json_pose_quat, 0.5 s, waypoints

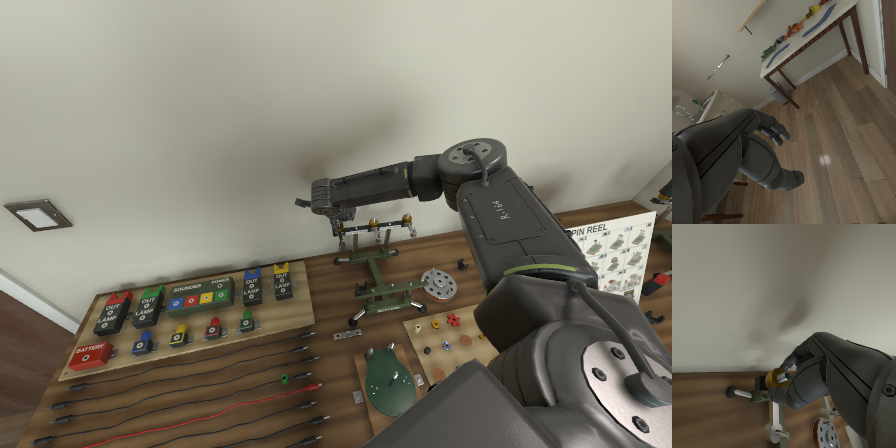R 592 -325 1023, 0 -1 -100, 56 -83 1, 14, tips 13 21 104, 13 57 105, 6 38 53, -8 35 47, -18 35 43. L 469 685 1109, -1 0 -100, 8 -100 0, 44, tips 12 -11 105, 20 -67 105, 6 -68 105, -8 -34 55, -18 -33 50. Base. Head -30 43. Camera 126 -41 1541, 63 -37 -68, -51 -86 0
{"right": {"position": [0.592, -0.325, 1.023], "rotation": [0.004, 0.955, 0.296, -0.003], "gripper": 0.014, "thumb": [0.013, 0.021, 0.104], "index": [0.013, 0.057, 0.105], "middle": [0.006, 0.038, 0.053], "ring": [-0.008, 0.035, 0.047], "little": [-0.018, 0.035, 0.043]}, "left": {"position": [0.469, 0.685, 1.109], "rotation": [0.001, -0.999, -0.040, 0.005], "gripper": 0.044, "thumb": [0.012, -0.011, 0.105], "index": [0.020, -0.067, 0.105], "middle": [0.006, -0.068, 0.105], "ring": [-0.008, -0.034, 0.055], "little": [-0.018, -0.033, 0.050]}, "base": [0.000, 0.000, 0.000], "head": [-0.531, 0.752]}

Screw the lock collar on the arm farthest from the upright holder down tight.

{"right": {"position": [0.591, -0.325, 1.023], "rotation": [-0.001, 0.731, 0.683, -0.006], "gripper": 0.020, "thumb": [0.013, 0.017, 0.104], "index": [0.012, 0.062, 0.105], "ring": [-0.008, 0.036, 0.047], "little": [-0.018, 0.035, 0.042]}, "left": {"position": [0.470, 0.686, 1.109], "rotation": [0.004, -0.999, -0.035, 0.000]}, "head": [-0.530, 0.752]}
